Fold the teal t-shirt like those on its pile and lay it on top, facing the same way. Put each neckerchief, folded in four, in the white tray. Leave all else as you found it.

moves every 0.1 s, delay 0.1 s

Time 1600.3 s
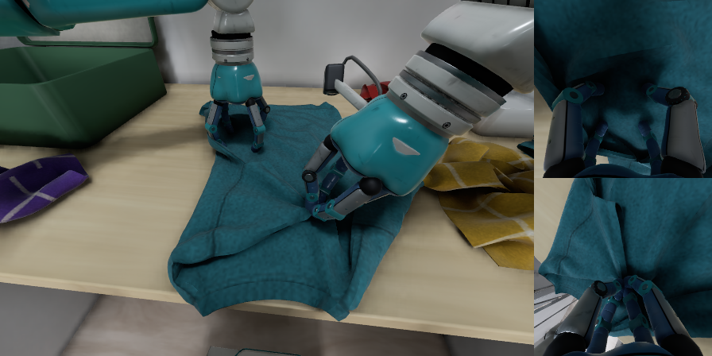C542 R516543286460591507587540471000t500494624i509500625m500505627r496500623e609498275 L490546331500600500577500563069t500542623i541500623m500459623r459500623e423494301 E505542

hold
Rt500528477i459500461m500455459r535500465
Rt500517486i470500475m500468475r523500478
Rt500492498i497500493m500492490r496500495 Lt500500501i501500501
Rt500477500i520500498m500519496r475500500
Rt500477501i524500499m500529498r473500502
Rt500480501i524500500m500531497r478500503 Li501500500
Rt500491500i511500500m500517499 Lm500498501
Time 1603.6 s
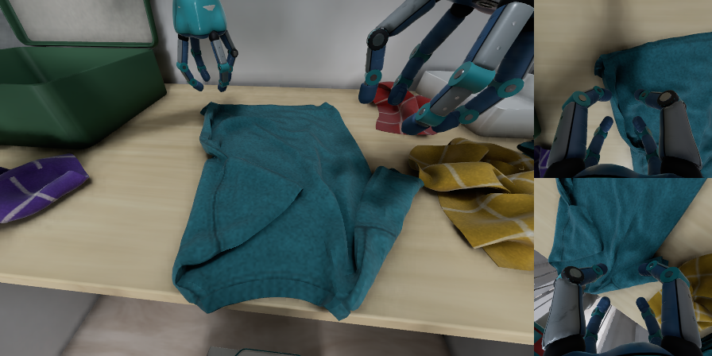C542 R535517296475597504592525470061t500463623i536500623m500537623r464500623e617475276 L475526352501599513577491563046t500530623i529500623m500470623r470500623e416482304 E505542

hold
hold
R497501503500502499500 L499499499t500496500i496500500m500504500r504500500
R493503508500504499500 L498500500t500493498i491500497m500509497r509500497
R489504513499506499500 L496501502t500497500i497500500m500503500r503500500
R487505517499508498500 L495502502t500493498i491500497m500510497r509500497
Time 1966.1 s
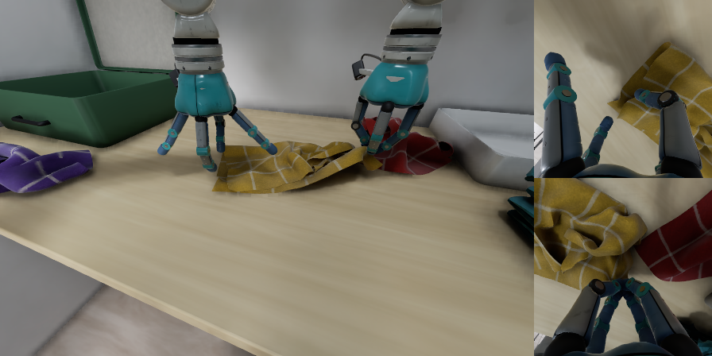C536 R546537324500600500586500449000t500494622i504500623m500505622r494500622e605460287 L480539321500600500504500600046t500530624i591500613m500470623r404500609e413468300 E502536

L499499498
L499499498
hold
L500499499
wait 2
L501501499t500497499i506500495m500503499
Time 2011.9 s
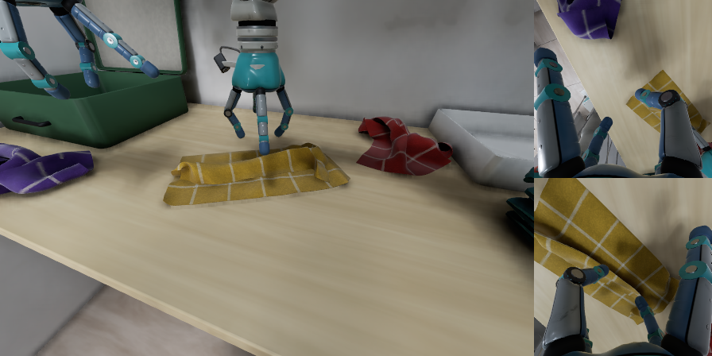C536 R497535336500600500599500512056t500466624i596500608m500534623r407500612e556468295 L440510317500600500486500599048t500531623i596500609m500469623r405500609e378451279 E502536

R497504499 L498498498
R500501500501499500500
hold
hold
R499500499
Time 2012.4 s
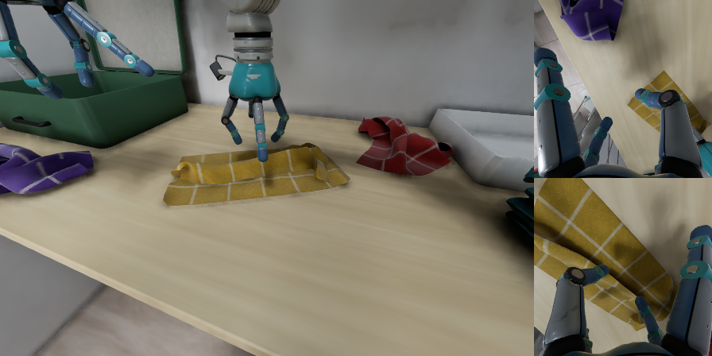C536 R496538336500600501599500515056t500466624i597500608m500535623r407500612e554470295 L439510317500600500487500599048t500531623i596500609m500469623r405500609e377451279 E502536

R499503500
R500507500
R500509499
R500510499
R500511499
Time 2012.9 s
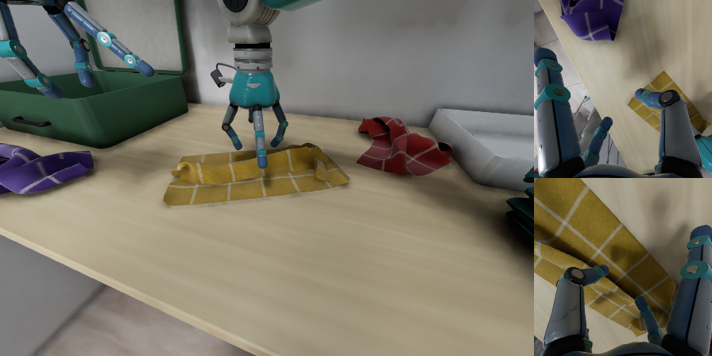C536 R495542336500600501599500515056t500466624i597500608m500535623r407500612e553472295 L439510317500600500487500599048t500531623i596500609m500469623r405500609e377451279 E502536

R500512500
R500512500
R499511499
R500509499
R500507499
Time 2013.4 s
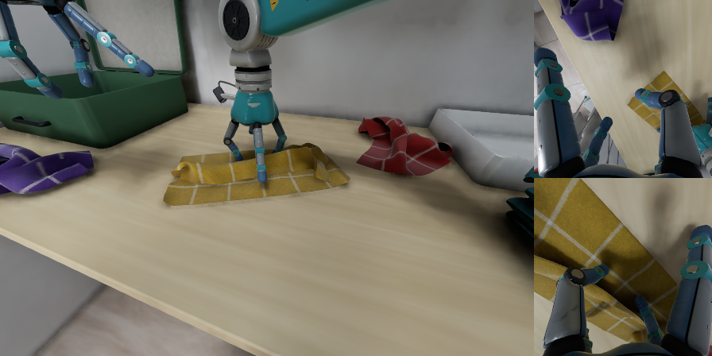C536 R495549336500600501599500515056t500466624i597500608m500535623r407500612e552476294 L439510317500600500487500599048t500531623i596500609m500469623r405500609e377451279 E502536

R500504499
R500503499t500499500
hold
Rt500499500
hold
Rt500504500m500496500
Rt500505500m500495500
hold
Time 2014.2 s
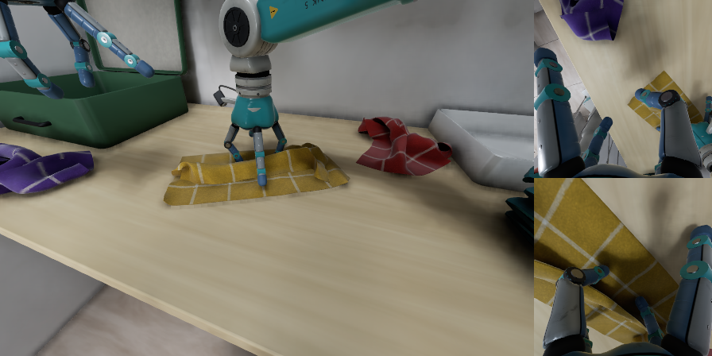C536 R495550336500600501599500515054t500467623i597500608m500534623r407500612e551477294 L439510317500600500487500599048t500531623i596500609m500469623r405500609e377451279 E502536

Rt500505500m500496500
Rt500505500m500496500
Rm500496500
Rt500505500m500496500
Rm500496500
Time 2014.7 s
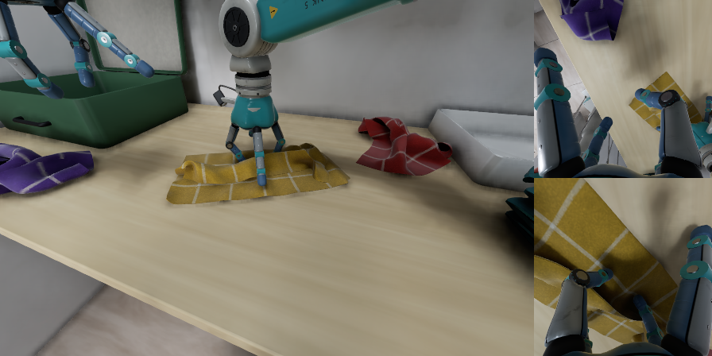C536 R495550336500600501599500515043t500473623i597500608m500530623r407500612e551477294 L439510317500600500487500599048t500531623i596500609m500469623r405500609e377451279 E502536

Rt500504500m500496500
Rt500504500
Rt500504501m500496501
Rt500504501
Rt500504501m500496501
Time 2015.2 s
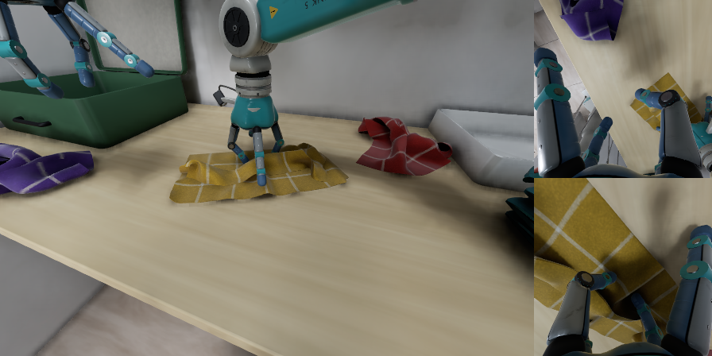C536 R495550336500600501599500515033t500479623i597500608m500526623r407500612e551477294 L439510317500600500487500599048t500531623i596500609m500469623r405500609e377451279 E502536

Rt500505500m500495500
Rt500505500m500495500
Rt500505500m500495500
Rt500505500m500495500
Rt500504500m500496500
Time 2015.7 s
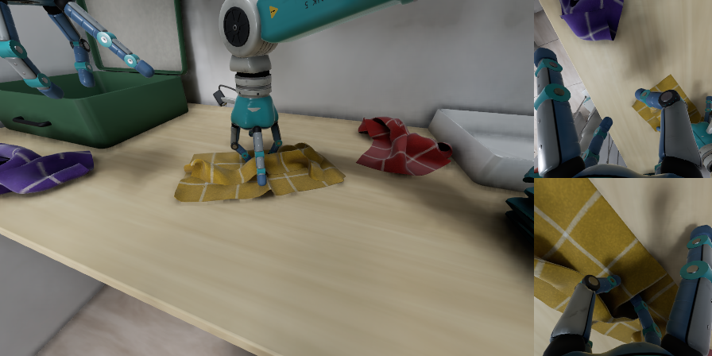C536 R495550337500600501599500515019t500487623i597500608m500520623r407500612e551477294 L439510317500600500487500599048t500531623i596500609m500469623r405500609e377451279 E502536

Rt500505500m500495500
Rt500505500m500495500
Rt500505500m500499500
Rt500505500m500501500
R500503499t500505500
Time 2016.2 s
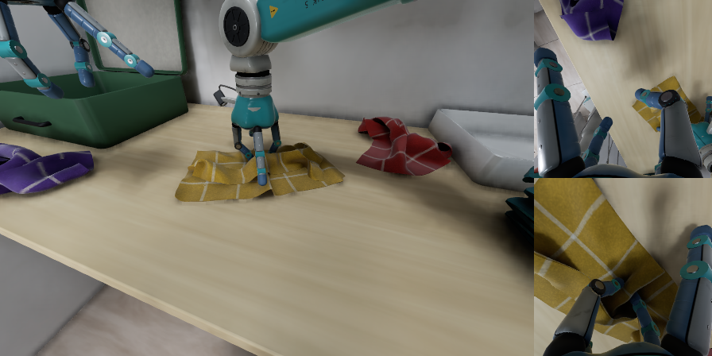C536 R495550337500600501599500515011t500493623i597500608m500518623r407500612e551477294 L439510317500600500487500599048t500531623i596500609m500469623r405500609e377451279 E502536

hold
Rt500509494i498500502m500483493r498500498
Rt500518485i495500504m500469481r501500500
Rt500523479i495500504m500463471r503500502
Ri495500504m500467473r504500503
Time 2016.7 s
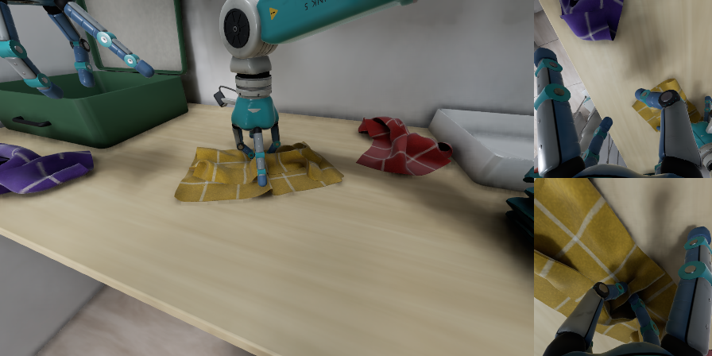C536 R495550336500600501599500515000t500499621i594500610m500513621r410500613e551477293 L439510317500600500487500599048t500531623i596500609m500469623r405500609e377451279 E502536

Ri495500504r503500502
Ri495500504
Ri494500504r501500500
Ri494500504
Ri494500504
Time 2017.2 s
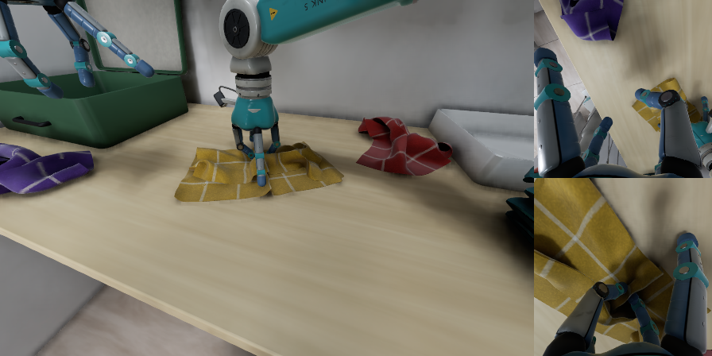C536 R495550336500600501599500515000t500500621i586500616m500513621r418500619e551477294 L439510317500600500487500599048t500531623i596500609m500469623r405500609e377451279 E502536

Ri494500503
Ri494500503
hold
Ri496500502
hold
Ri497500501
hold
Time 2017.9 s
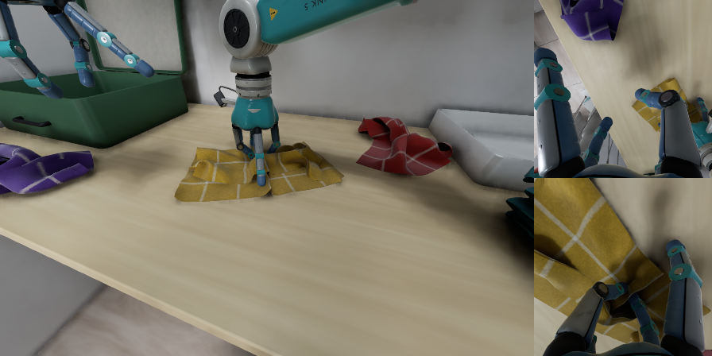C536 R495550336500600501599500515000t500500621i575500622m500513621r419500620e551477294 L439510317500600500487500599048t500531623i596500609m500469623r405500609e377451279 E502536

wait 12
R500498499
R500496499
R500492499
R500488499
R500486499
R500486499
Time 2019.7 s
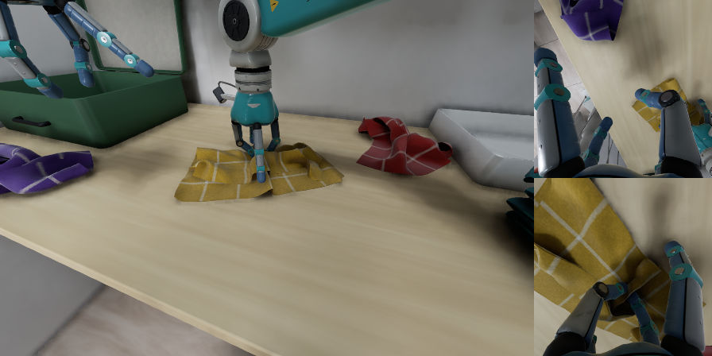C536 R495548336500600501599500515000t500500621i575500622m500513621r419500620e552476294 L439510317500600500487500599048t500531623i596500609m500469623r405500609e377451279 E502536

R500486499
R500486499
R500485499
R500485499
R500487499
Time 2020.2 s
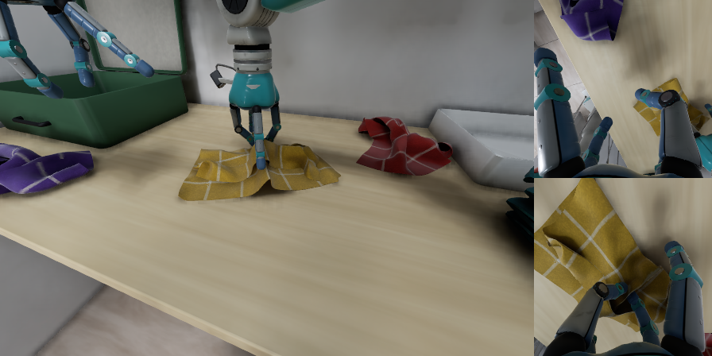C536 R495541336500600501599500515000t500500621i575500622m500513621r419500620e553471295 L439510317500600500487500599048t500531623i596500609m500469623r405500609e377451279 E502536

R500489499
R500490499
R500492499
hold
hold
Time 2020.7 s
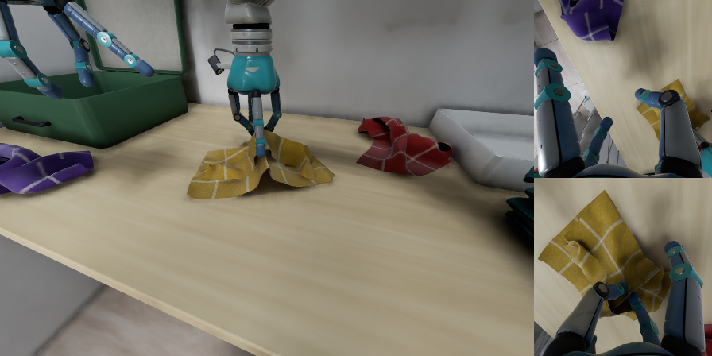C536 R495535336500600501599500515000t500500621i575500622m500513621r419500620e554468295 L439510317500600500487500599048t500531623i596500609m500469623r405500609e377451279 E502536

hold
R500494499
R500488499
R500482499
R500478499
R500475499
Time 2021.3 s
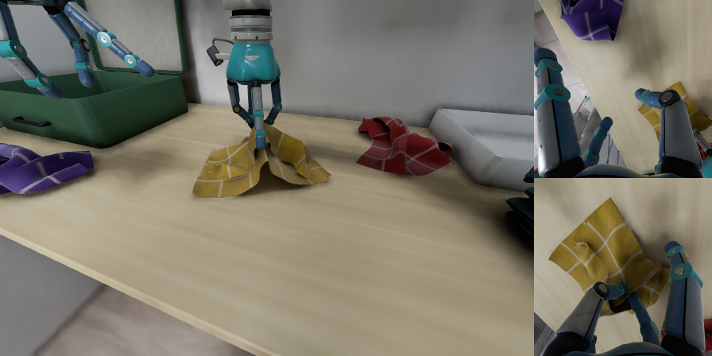C536 R495531336500600501599500515000t500500621i575500622m500513621r419500620e554466295 L439510317500600500487500599048t500531623i596500609m500469623r405500609e377451279 E502536

R500474499
R500474499
R500474499
R500474499
R501475499500502500500
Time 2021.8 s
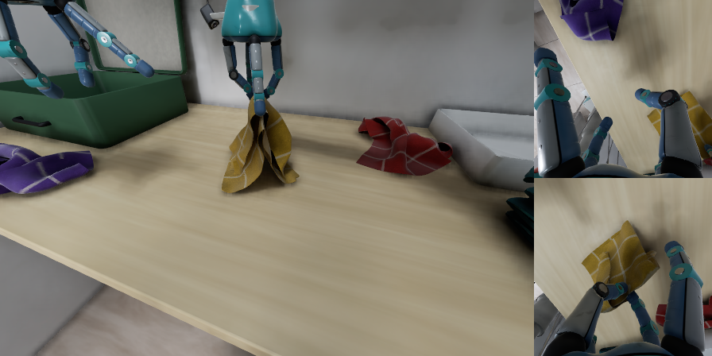C536 R495518336500600501599500515000t500500621i575500622m500513621r419500620e555459295 L439510317500600500487500599048t500531623i596500609m500469623r405500609e377451279 E502536

R504476501499504500500
R508477503500505500500
R512479504500505500500
R513481503500504500500
R511485503500503500500
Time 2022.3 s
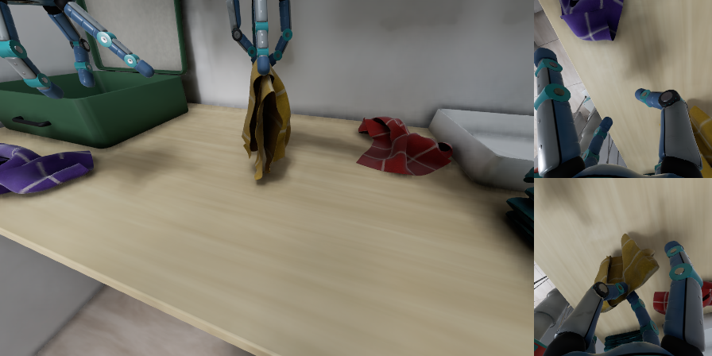C536 R499506338500600500600500508000t500500621i575500622m500513621r419500620e557452294 L439510317500600500487500599048t500531623i596500609m500469623r405500609e377451279 E502536

R508490502500503500500
R505494501
R502497500
hold
hold
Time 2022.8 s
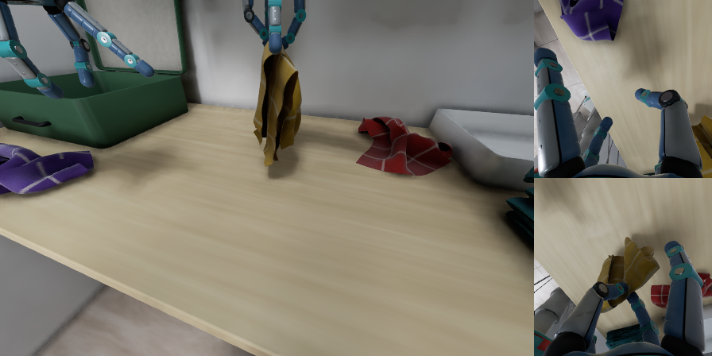C536 R502501339500600500600500504000t500500621i575500622m500513621r419500620e560450294 L439510317500600500487500599048t500531623i596500609m500469623r405500609e377451279 E502536

hold
hold
E500498
E500484
E500459
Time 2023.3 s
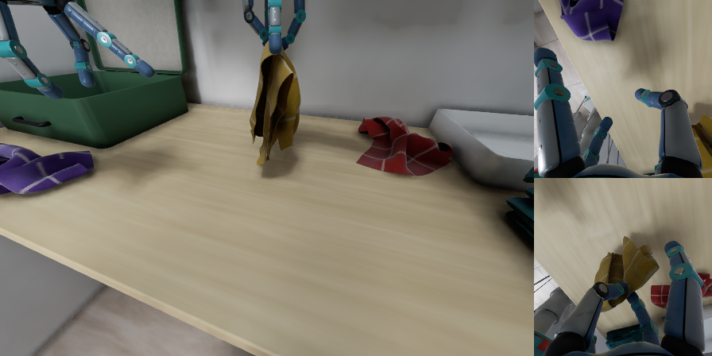C536 R502501339500600500600500504000t500500621i575500622m500513621r419500620e560450294 L439510317500600500487500599048t500531623i596500609m500469623r405500609e377451279 E502536

E500437
E500432
E500449
hold
hold
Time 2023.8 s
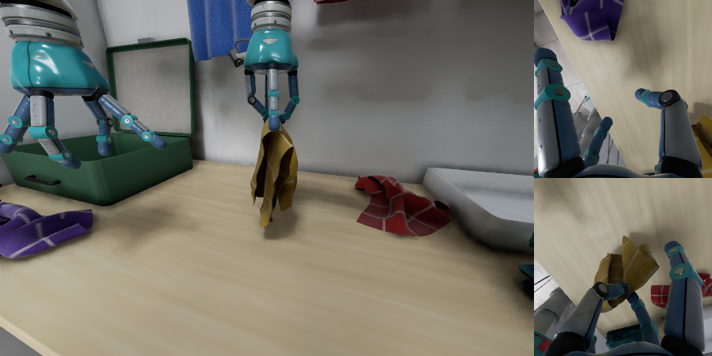C520 R502508337500600500600500504000t500500621i575500622m500513621r419500620e560456293 L439517315500600500486500599048t500531623i596500609m500469623r405500609e377457277 E502520

hold
hold
hold
hold
hold
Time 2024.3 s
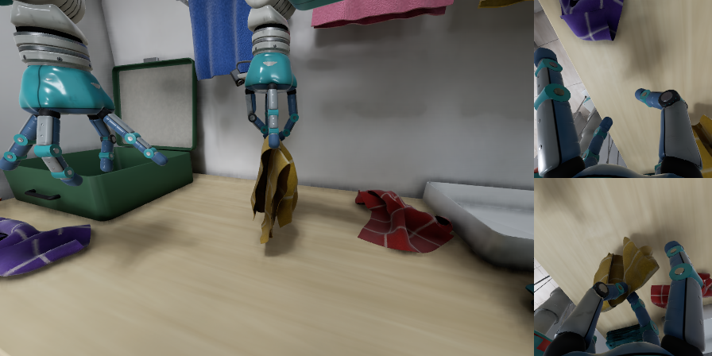C518 R502509337500600500600500505000t500500621i575500622m500513621r419500620e560457293 L439518315500600500486500599048t500531623i596500609m500469623r405500609e377458277 E502518

hold
hold
hold
hold
R499499499
R492499497
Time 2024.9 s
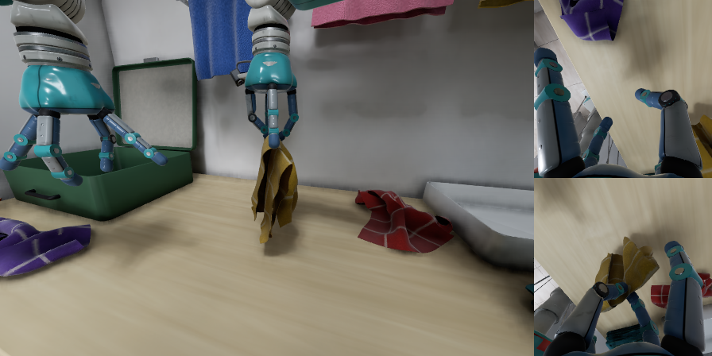C518 R502509337500600500600500505000t500500621i575500622m500513621r419500620e560457293 L439518315500600500486500599048t500531623i596500609m500469623r405500609e377458277 E502518

R483499495
R475499492501501501500
R471500491502502502500
R471501490502502502500
R473503490501502502500
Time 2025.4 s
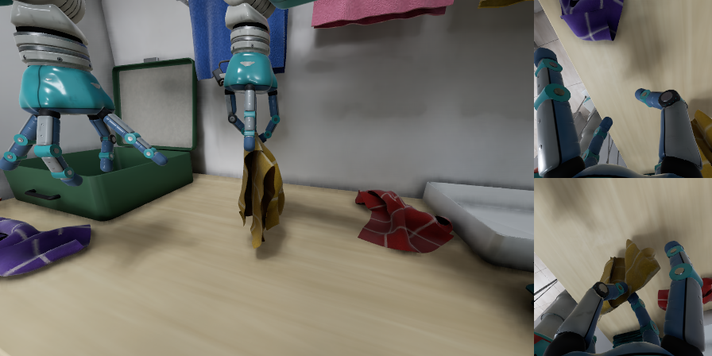C518 R492509335499600502600501503000t500500621i575500622m500513621r419500620e552458291 L439518315500600500486500599048t500531623i596500609m500469623r405500609e377458277 E502518

R479505491501502503500
R485507492502502503500
R493513493501502502500
R500519494500503501500m500468474
R506521495500503501500
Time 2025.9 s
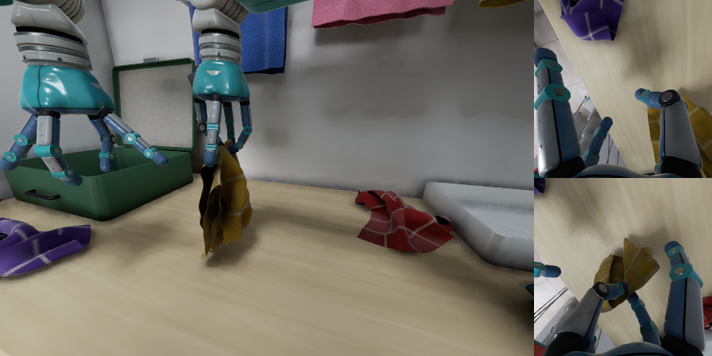C518 R482514330495600504600505499000t500500621i575500622m500513621r419500620e547460291 L439517315500600500486500599048t500531623i596500609m500469623r405500609e377458277 E502518

R512519496499502502500
R520513496499501504500
R527508495499500504500
R530507495498500504500
R529508496498500505500
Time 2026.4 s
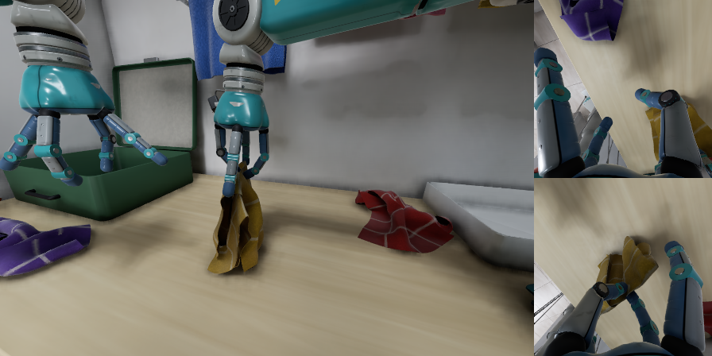C518 R490523328490599503599510496000t500500621i575500622m500513621r418500620e560464294 L439518315500600500486500599048t500531623i596500609m500469623r405500609e377458277 E502518

R527510497499500505500
R526512498500500504500
R525514498500500504500e530507498
R524515499500500505500e529509497
R523516499500500505500e528511496 Le501497500
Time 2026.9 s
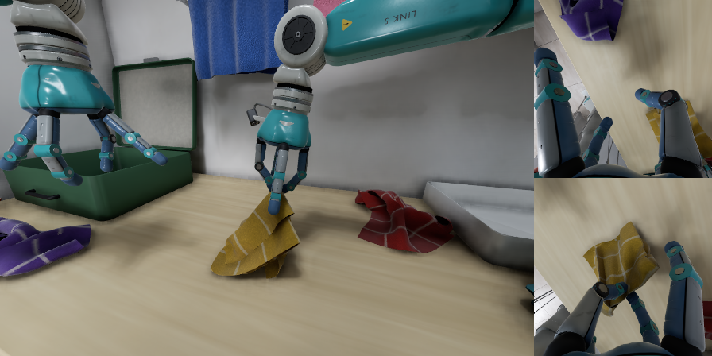C518 R505530327481598502598519496000t500500621i575500622m500512621r418500620e579468294 L439517315500600500486500599048t500531623i596500609m500469623r405500609e377458277 E502518

R523516499500500505500
R523517498500500506500
R522518498500500507500
R522518499500500508500
R522518499501500508500
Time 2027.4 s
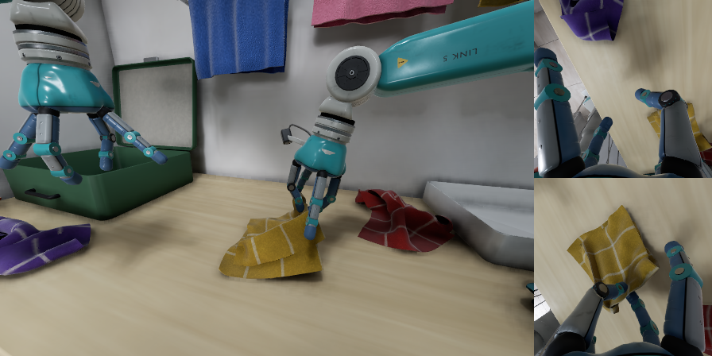C518 R517540327470595501595530496000t500500621i575500622m500512621r418500619e595475290 L439517315500600500486500599048t500531623i596500609m500469623r405500609e377457276 E502518

R522518499501500508500
R522517498500499508500
R520516499500500508500
R517514499501500507500
R514512498501500505500t500522481
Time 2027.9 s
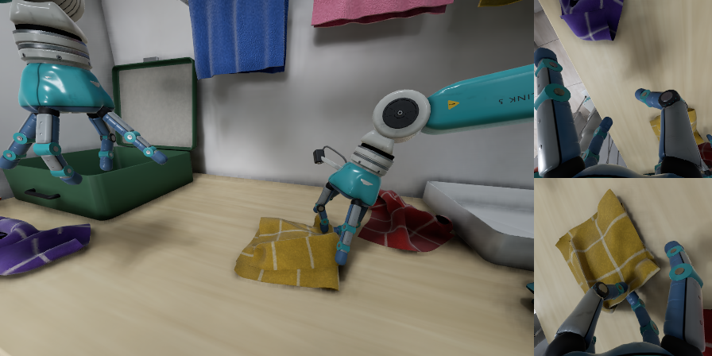C518 R529550326456590502590544496000t500500621i575500622m500512621r418500619e609484283 L439517315500600500486500599048t500531623i596500609m500469623r405500609e377457276 E502518

R510508498500500504500
R505503499
hold
hold
hold
E500502
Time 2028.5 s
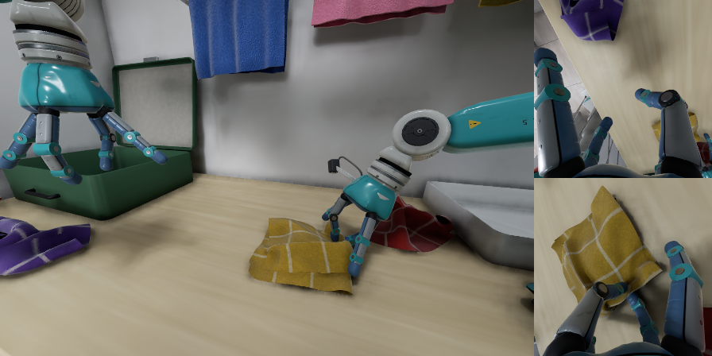C518 R533554326450587502587550497000t500500621i575500622m500512621r418500619e613488280 L439517315500600500486500599048t500531623i596500609m500469623r405500609e377457276 E502518

E500515
E500538
E500559
E500561
E500543
hold
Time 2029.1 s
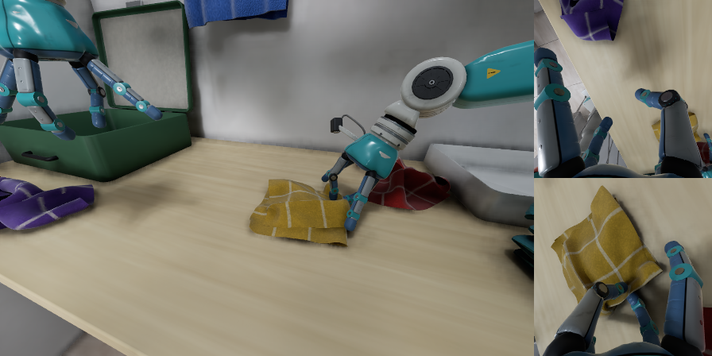C529 R533549327451587502587549497000t500500621i575500622m500512621r417500619e613483281 L439512316500600500486500599048t500531623i596500609m500469623r405500609e377453278 E502529

hold
hold
hold
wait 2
R499493499500500498500
R498487499500500496500
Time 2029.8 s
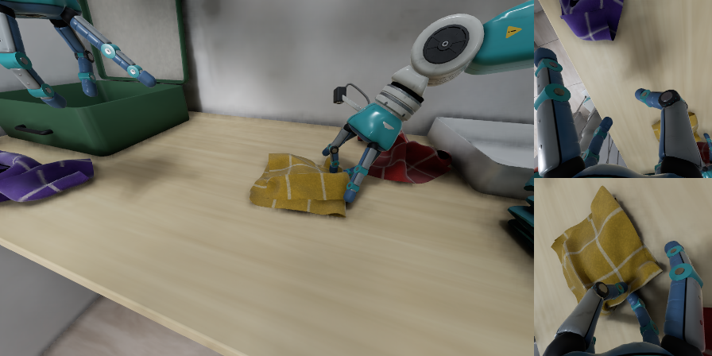C534 R533547328451587502587549496000t500500621i575500622m500512621r417500619e613482281 L439511316500600500487500599048t500531623i596500609m500469623r405500609e377451278 E502534

R497480500500500493500
R496475499500500491500
R496470499500500490500
R498468499499500489500
R499467499499500488500
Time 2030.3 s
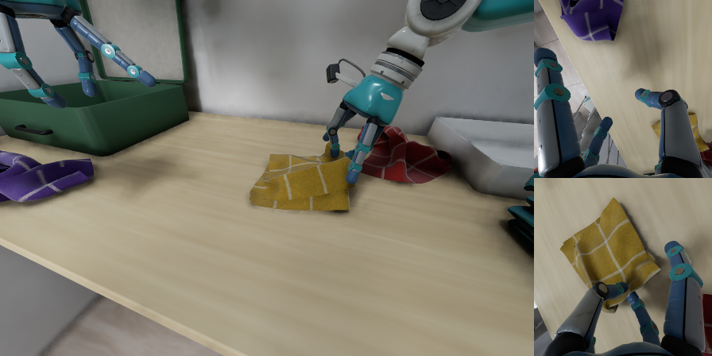C534 R532537328463593502593537496000t500500621i575500622m500512621r417500619e610472285 L439511316500600500487500599048t500531623i596500609m500469623r405500609e377451278 E502534

R500467499500500488500
R503464498500500489500
R506461497499500489500e491469501
R509461496499500489500
R510465496499500490500
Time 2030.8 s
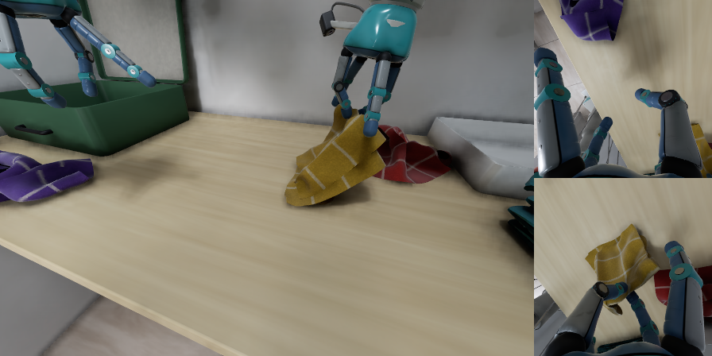C534 R534518327484599501599516496000t500500621i575500622m500513621r417500619e603457288 L439511316500600500487500599048t500531623i596500609m500469623r405500609e377451278 E502534

R509475497500500490500
R506487497500500491500
R502506495
R498521495500500498500
R488521496
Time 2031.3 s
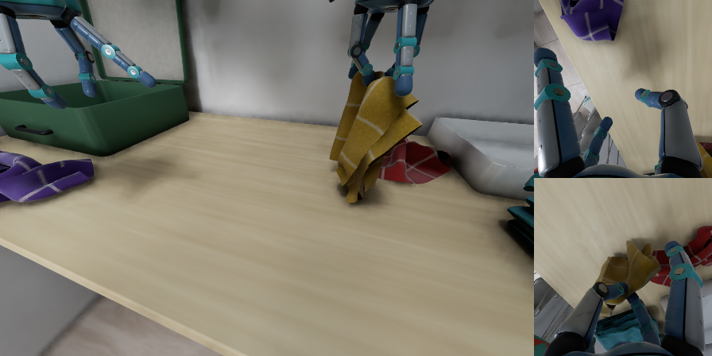C534 R538510325500600501600500496000t500500621i575500622m500513621r417500619e600450288 L439511316500600500487500599048t500531623i596500609m500469623r405500609e378451278 E502534

R477514498
R470510500
R468510502
R470512502
R473515501
